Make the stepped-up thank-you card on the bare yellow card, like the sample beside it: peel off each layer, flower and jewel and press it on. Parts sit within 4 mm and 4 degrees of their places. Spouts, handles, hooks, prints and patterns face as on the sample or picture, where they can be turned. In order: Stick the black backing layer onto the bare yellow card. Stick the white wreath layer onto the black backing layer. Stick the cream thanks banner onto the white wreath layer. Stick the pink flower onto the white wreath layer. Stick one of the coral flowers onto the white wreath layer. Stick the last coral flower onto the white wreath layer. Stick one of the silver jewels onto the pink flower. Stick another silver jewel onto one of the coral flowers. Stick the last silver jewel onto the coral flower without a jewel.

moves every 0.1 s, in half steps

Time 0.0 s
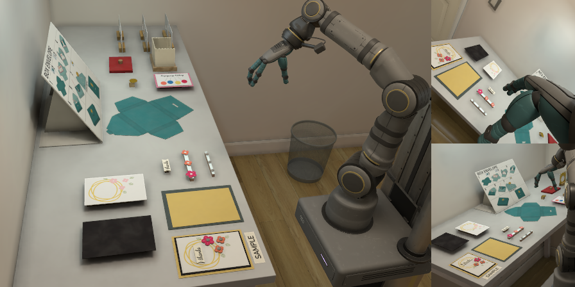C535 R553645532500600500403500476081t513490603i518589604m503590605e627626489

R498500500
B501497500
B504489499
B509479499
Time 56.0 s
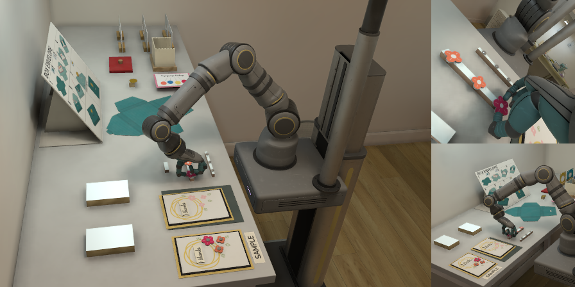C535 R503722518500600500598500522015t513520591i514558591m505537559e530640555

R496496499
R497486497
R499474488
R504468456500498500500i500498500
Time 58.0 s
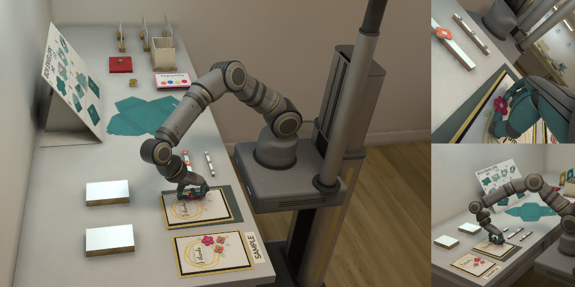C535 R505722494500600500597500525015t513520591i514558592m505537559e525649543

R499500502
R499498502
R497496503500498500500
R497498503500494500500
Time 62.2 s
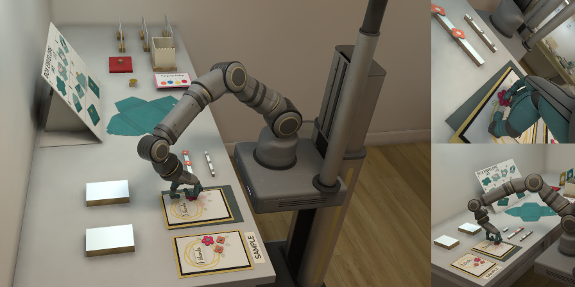C535 R499722493492600498596508527015t514521590i514559591m505537562e525649542

R497476533500514498500t501507498i501494499m500500497
R500472564499524496500t501507498i501493498
R500476588501532496500t500506498m500500497
R500480597501536494500t499496502i499503502m500500503
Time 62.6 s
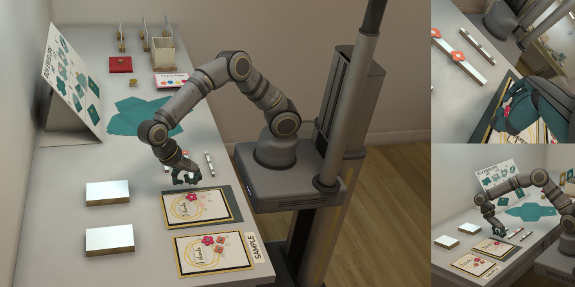C535 R499717504494600499599506512005t515527588i515553589m505537559e528644549

R501488600501538494500
R501496600501538494500i499504502
R502506598501538494500
R501512592500536492500t500499500
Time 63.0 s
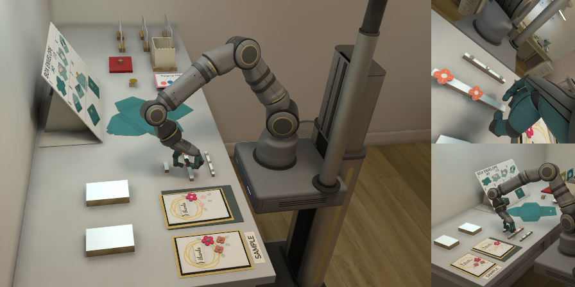C535 R500717520497600500600503491013t514522591i514557592m505537562e534637559

R501518574499528494500
R500520553499518496500
R498520527500510498500
R499516513
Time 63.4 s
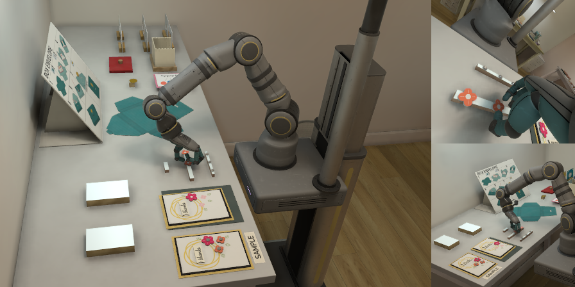C535 R500720531500600499597500476013t514522591i514557592m505537563e536636564

R499510502
hold
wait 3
Rt500503500i500497500
Rt501505500i501495500
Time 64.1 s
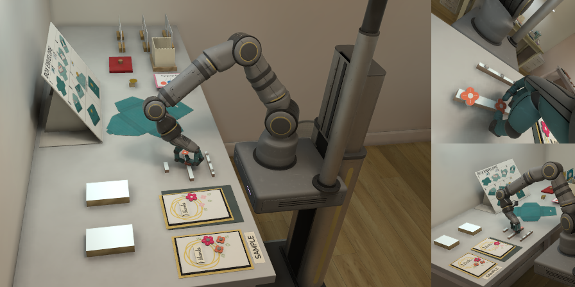C535 R500721531500600500597500476012t514522591i514557592m505537563e535636564

hold
Ri501495500
Rt500500499i500499499m500500499
Rm500500498
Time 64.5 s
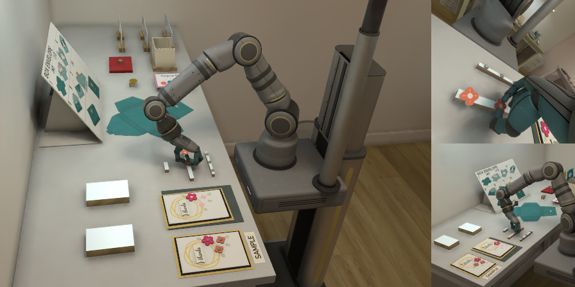C535 R500721531500600500597500476009t514524591i515554592m505537562e535636564

Rm500500497
Rt500501499i500498499
Rm500500498
hold
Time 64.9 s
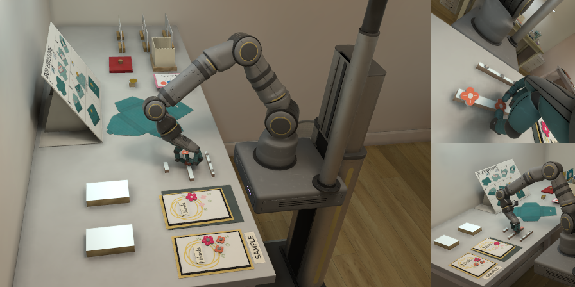C535 R500721531500600500597500476009t514524590i515554591m505537560e535636564

Rt500501500
hold
hold
R498500500
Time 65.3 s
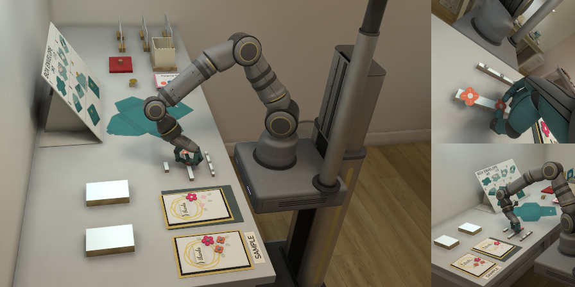C535 R500721531500600500597500476009t514524590i515554591m505537559e535636564

R496500501
hold
R494496501
R498488499
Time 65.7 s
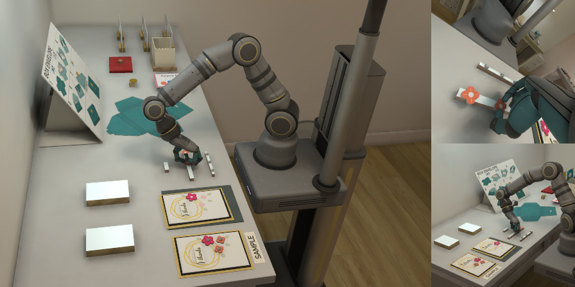C535 R499721531500600500597500476009t514524590i515554591m505537559e535637564

R502476491
R513474460
R522478425500498500500
R529484397
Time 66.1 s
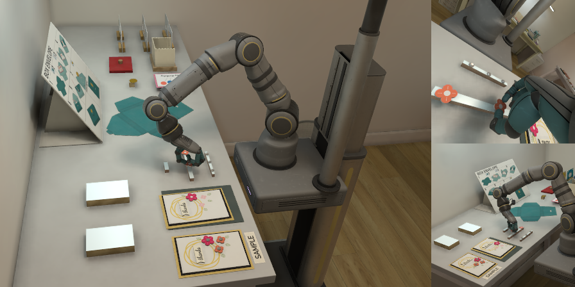C535 R502717523500600500597500477009t514524590i515553591m505537559e536636562

R533488386500498500500
R534494383500498500500
R534504383
R531512388500498500500
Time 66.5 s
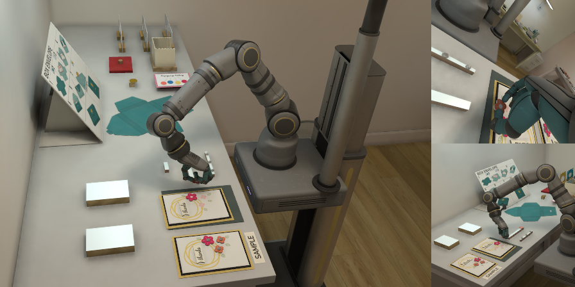C535 R508716501500600501598500478009t514524590i515553591m505537559e534638555

R529516397
R523518423
R513516452
R506510480
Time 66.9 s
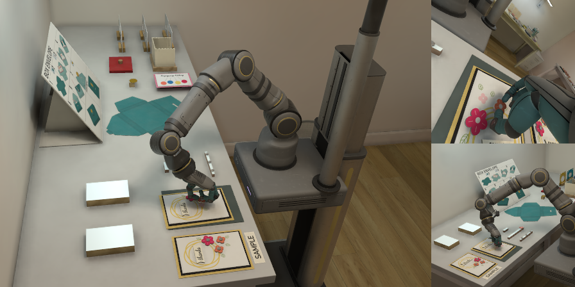C535 R512720488500600501598500478009t514524590i515553591m505537559e530642548

hold
R500500500
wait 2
R500504502500502500500
R500510502500504500500
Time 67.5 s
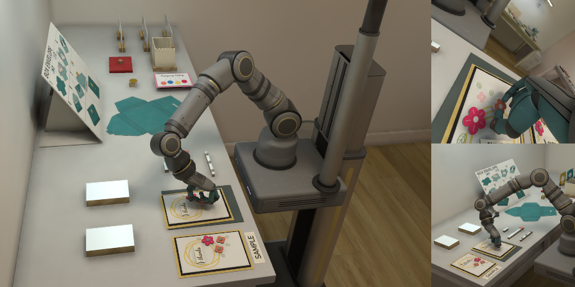C535 R512720487500600500598500478009t514524590i515553591m505537559e529643547

R500514502
R500512500
R500508500
hold
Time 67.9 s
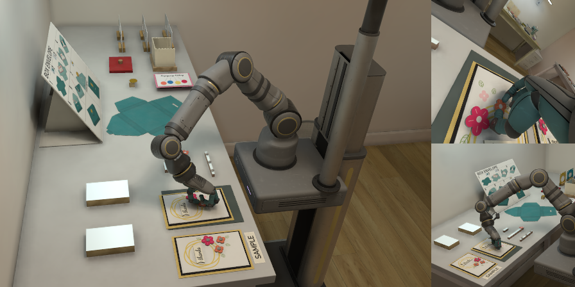C535 R512723487500600501597500477009t514524590i515553591m505537559e529643547

hold
hold
Ri500499500
Rt500501500i500499500
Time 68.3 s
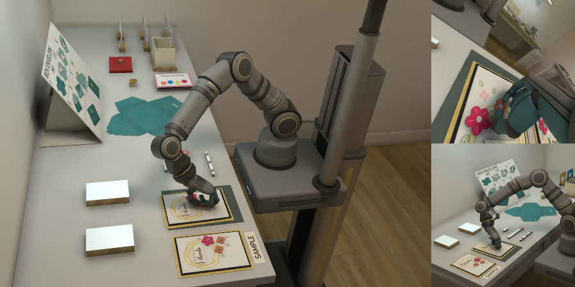C535 R512723487500600500597501477009t514524590i515553591m505537559e529643547

R499494502t500499500i500501500
R499486502t500498500i500502500
R493482504501502504500
R485486506502502508500t500499500m500500501
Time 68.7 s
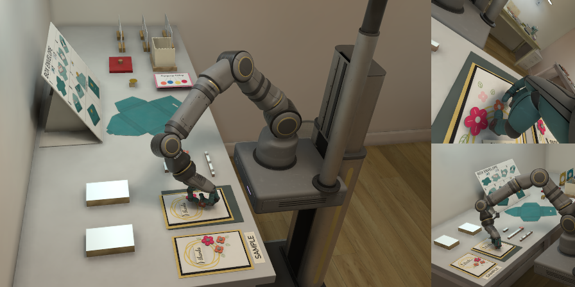C535 R512721487499600501597501476011t514523590i515555592m505537559e529643547

R479494507503500512500m500500502
R479498507503500512500m500500503
R485500506502500510500
hold
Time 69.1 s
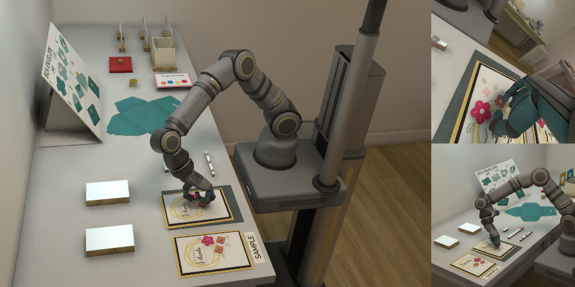C535 R508720488492600502597508476011t514522590i515556592m505537561e530642547

hold
hold
R498504500
R498510500
R498514500
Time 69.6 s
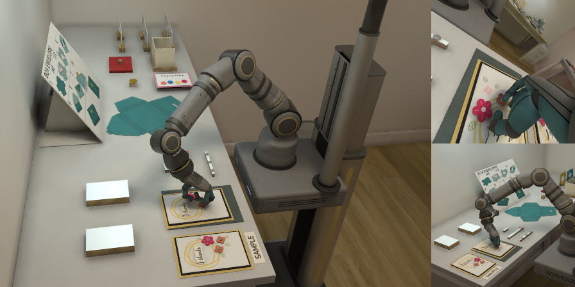C535 R508721488491600502597509476011t514522590i515556592m505537562e530642547

R499514502
hold
Ri499501501
Ri499502502
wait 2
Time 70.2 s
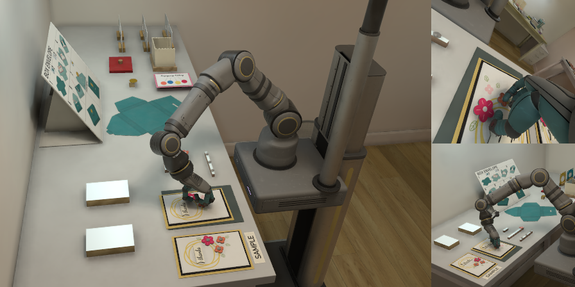C535 R508722488492600502597508476011t514522590i515555590m505537562e530642547

R497494505t500499500i499504502
R497484513i499505503
R492478543500500498500
R485476575i500501500
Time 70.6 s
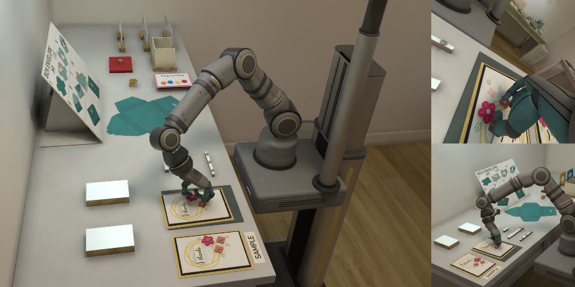C535 R507719493492600502597508476014t514521590i514559593m505537562e531641549

R478478602499500496500i500498499
R477480612499500496500
R478486616499500494500
R476492617499500494500
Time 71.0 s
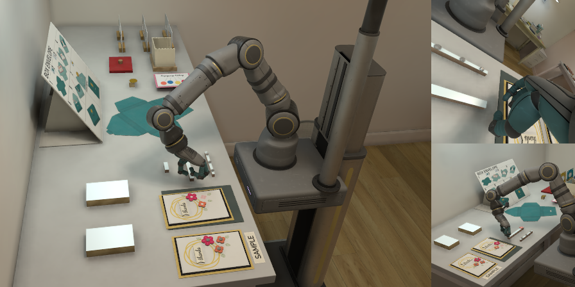C535 R503716513495600501597505476013t514521590i514557592m505537562e536636557

R476498617499498494500
R476502617499498494500
R478508616501500494500
R478512610501500496500
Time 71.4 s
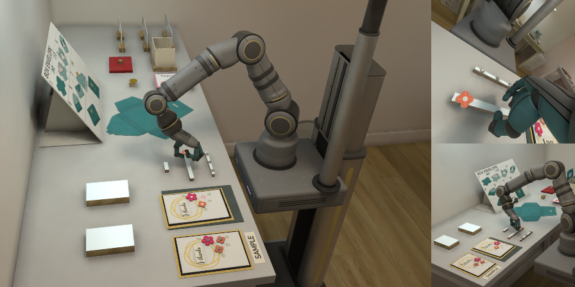C535 R499717534499600500597501476013t514521590i514557592m505537562e538635564

R482516590501500496500
R486518565
R492518535
R497518513
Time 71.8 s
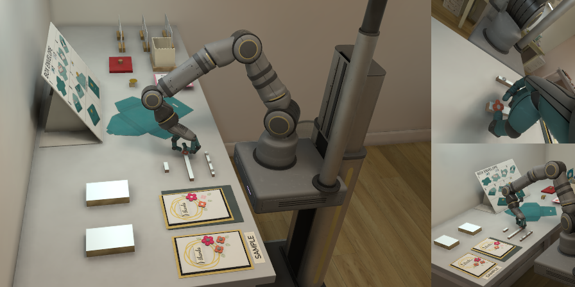C535 R497720545500600500597500476013t514521590i514557592m505537562e536636568

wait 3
R498500500
hold
Rt501505500i501494500
hold
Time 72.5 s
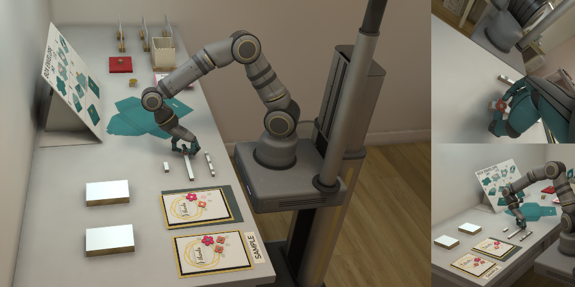C535 R497721545500600500597500476012t514522590i514556592m505537562e536637568

hold
Rt500499500i500499499
R498500500i500498498m500500499
Rm500500498
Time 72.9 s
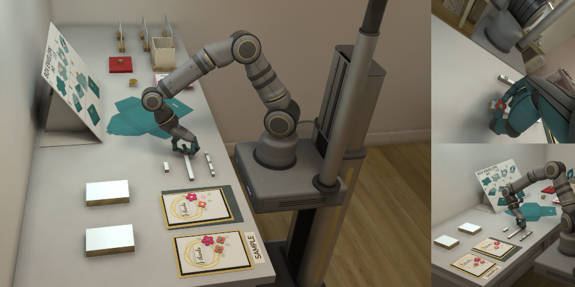C535 R497721545500600500597500476009t515523591i515554592m505537561e536637568

Rt500501499i501497499
Rm500500498
Ri500498500
hold
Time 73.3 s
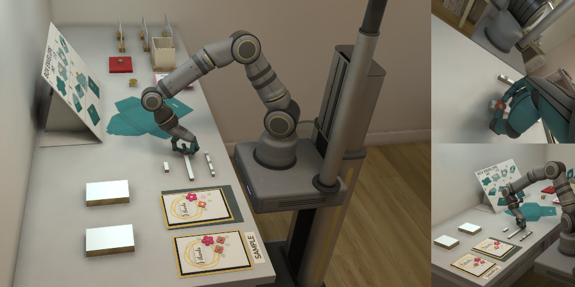C535 R497721545500600500597500476009t515524590i515553592m506537559e536637568

hold
hold
hold
hold
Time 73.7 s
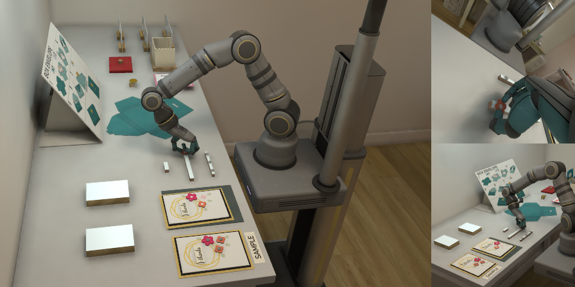C535 R497721545500600500597500476009t515524590i515553592m506537559e536637568

hold
R500502500
hold
hold
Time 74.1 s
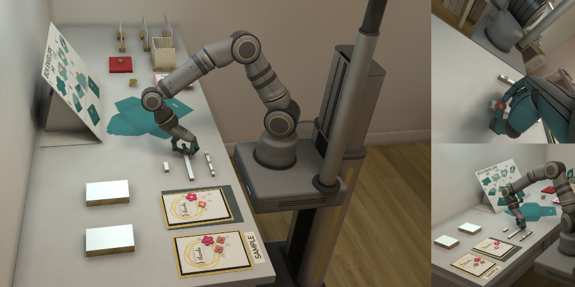C535 R497721545500600500597500476009t515524590i515553592m506537559e536637568

R498500500e500500492
R496500501
hold
R496498501
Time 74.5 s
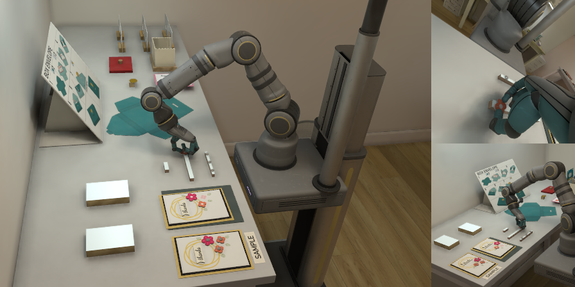C535 R496721545500600500597500476009t515524590i515553592m506537559e536637567

R498488499
R500478492
R511476467
R522480435
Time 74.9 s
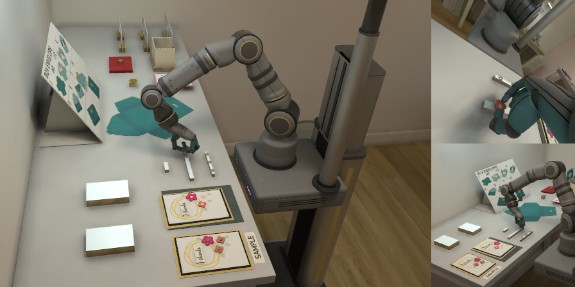C535 R497718541500600500597500476009t515524590i515553592m506537559e537636566

R532484408500498500500
R535486395
R537490393
R536496391
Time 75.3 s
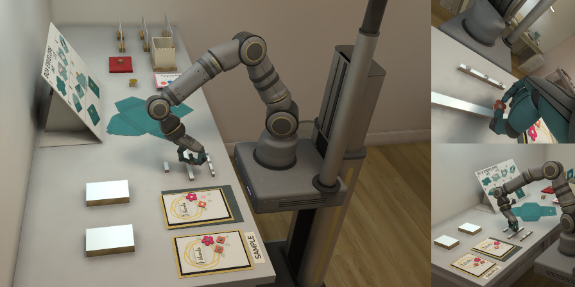C535 R504716522500600501597501477009t515524590i515553592m506537559e538635561

R536504391498498499500
R536508391
R536512397
R532514408
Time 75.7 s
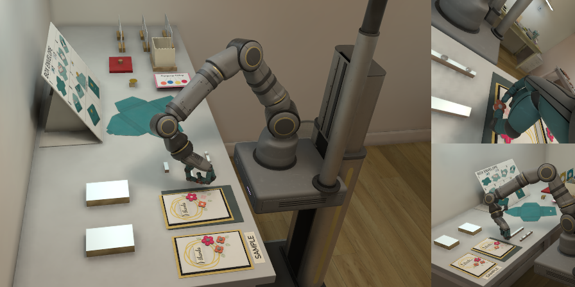C535 R510718503500600500598500478009t515524590i515553592m506537559e535637555

R523516433500500500500
R513516458
hold
hold
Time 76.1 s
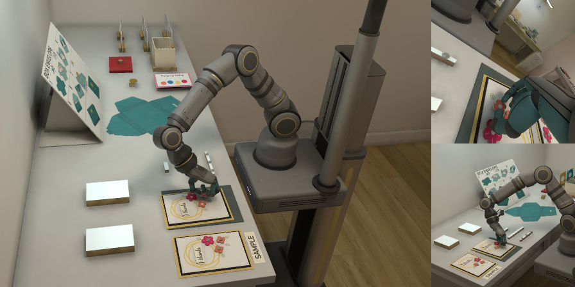C535 R513720495500600500598500478009t515524590i515553592m506537559e532639551

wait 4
R499498502
hold
hold
R500504500500498500500
R504510499
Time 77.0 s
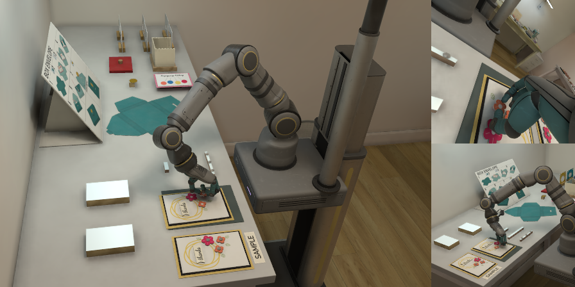C535 R513720495500600500598500479009t515524590i515553592m506537559e532639551

R504514499
R502514501
hold
hold
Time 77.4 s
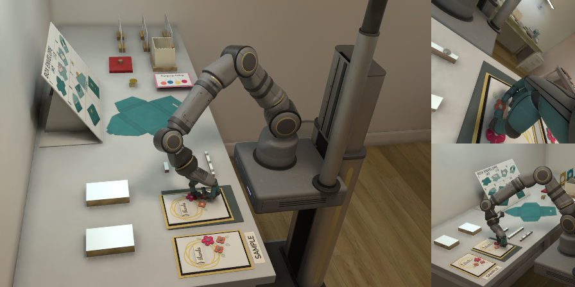C535 R513722495500600500598500479009t515524590i515553592m506537559e532640551

hold
Rt499500500
Rt499500500i500499500
Rt500499500i500501500
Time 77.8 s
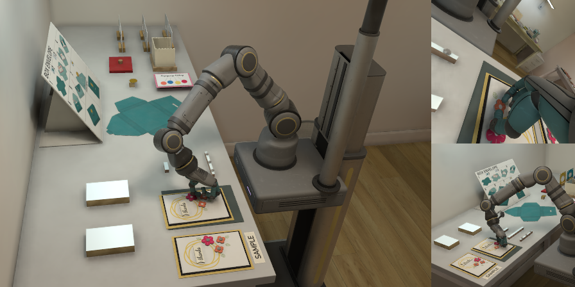C535 R513722495500600500598500479009t514523590i515553592m506537559e532640551

R498492500t500499500i500502500
R496484501500498502500
R488482503500498508500i499502500m500500501
R479488507501500512500t500501500i500501500m500500502
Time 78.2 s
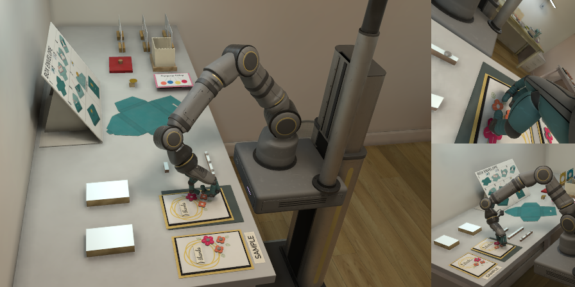C535 R512720495497600500598503480011t514522590i514555592m506537560e533639551

R477496507503500514500i500501500
R479500507502500510500m500500502
R488500503501500506500
hold
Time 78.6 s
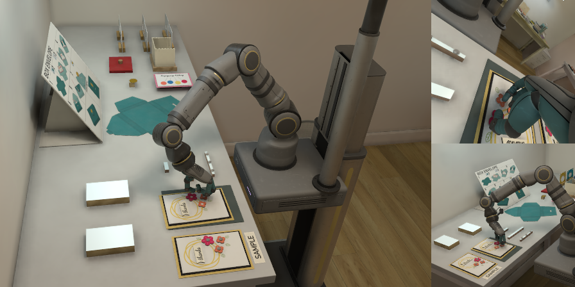C535 R509720496492600502598508480010t514523590i515556592m506537562e534639551

hold
Rm500500501
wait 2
R500504502
R500510502
R500514500
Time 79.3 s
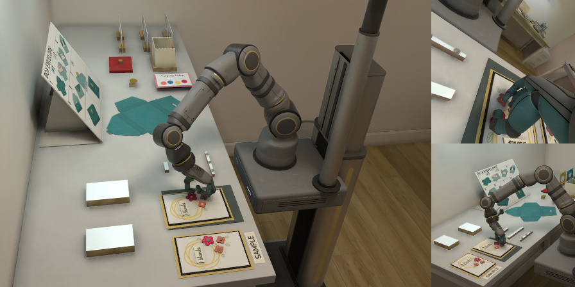C535 R509721496492600502598509480010t514523590i515556592m506537563e533639551

R500514500
R498510500
hold
hold
R499494506t500501500i499500502
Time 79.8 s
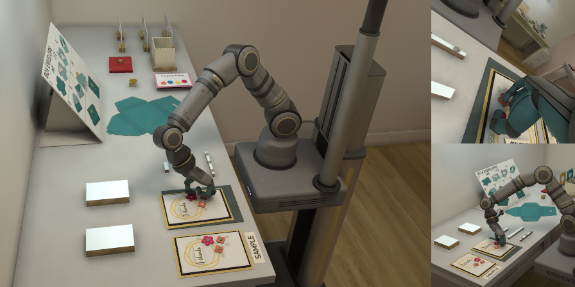C535 R509722496492600502598508480010t514524590i515555590m506537563e533639550

R502480516500502500500t500502499i500500501m500500499
R515468548500504498500t500505498i500497499m500500498
R527466582499508494500t501508497i501493497m500500497
R537478608498510490500m500500497
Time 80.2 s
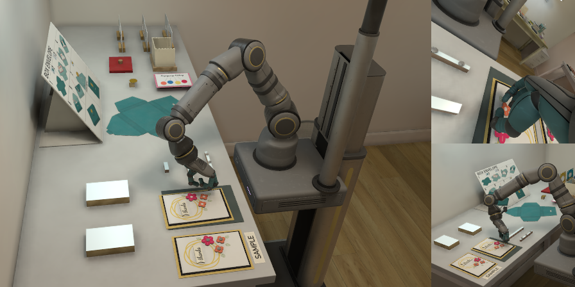C535 R511718503493600502597507477004t515528589i515552590m506537561e539635554

R539494616497512488500t500498501i500501501m500500501
R536510602498510490500t499495502i499504502
R529520580498508492500
R517524545m500500502
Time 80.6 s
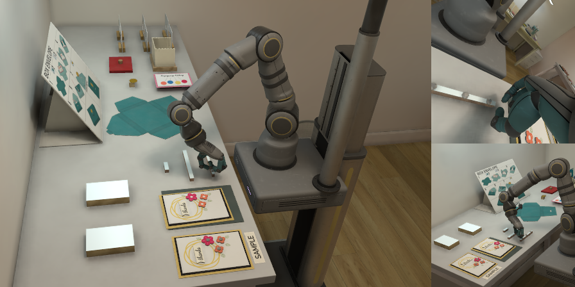C535 R518718522499600500596501471006t514526590i515553591m506537561e549629560

R505522521
R499514506t500499501
hold
R500500500
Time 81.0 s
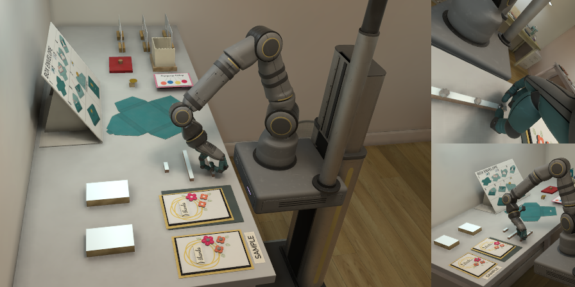C535 R519721524500600500596500470008t514525591i515554591m506537563e549629560

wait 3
Rt500503500i500498501
Rt500505500i500496501
hold
Ri501495500
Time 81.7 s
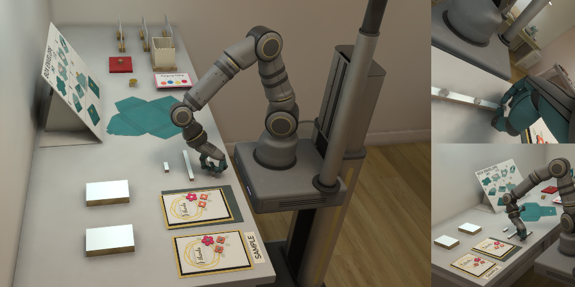C535 R519721524500600500596500470003t514528591i515550592m506537563e549629560

Rt501497500i501494500
R500500500
Rt501500499i500498499m500500499
Rt500502499i500499498m500500498
Rt500503499m500500497
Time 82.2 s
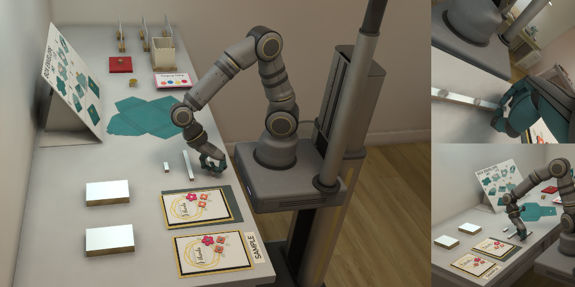C535 R519722524500600500596500471003t515527591i515548592m506537562e549629560

hold
Rm500500497
Rt500501499
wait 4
R498498500
hold
hold
R498498500t500501500
hold
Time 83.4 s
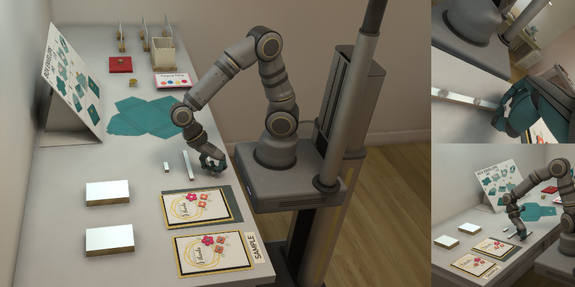C535 R519721524500600500596500470002t515528590i515548592m506537558e549629560

hold
Rt500502500i500498499
hold
hold
